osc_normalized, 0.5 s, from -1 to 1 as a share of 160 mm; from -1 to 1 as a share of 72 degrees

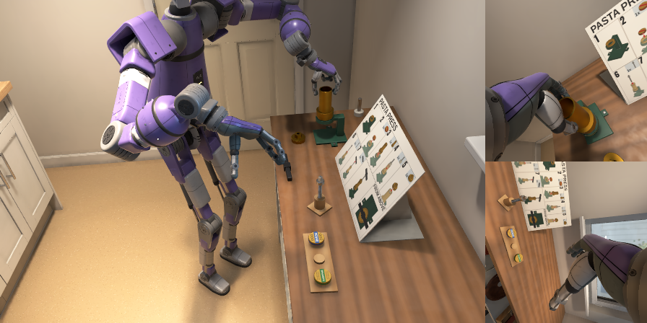R 537 -369 371, 57 -40 -72, 57 82 0, 96, tips 15 -12 123, 21 106 124, 4 106 125, -13 107 122. L 400 298 213, 0 0 -100, -80 -60 0, 54, tips 15 -12 125, 24 -81 126, 6 -82 126, -10 -40 66. Base. Camera 1013 -1019 1014, -49 62 -61, 82 56 -9

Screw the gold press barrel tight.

[0.000, 0.000, 0.000, 0.000, 0.000, 0.000, -1.00, 0.000, 0.000, 0.000, 0.000, 0.000, 0.000, 0.000, 0.000, 0.000, 0.000, 0.000, 0.000, 0.002, -0.001, -0.003, 0.000, -0.001, -0.013, 0.13, 0.001, -0.046, 0.000, 0.000, 0.049, 0.000, 0.000, 0.046, 0.000, 0.000, 0.000, 0.000, 0.000, 0.000, 0.000]
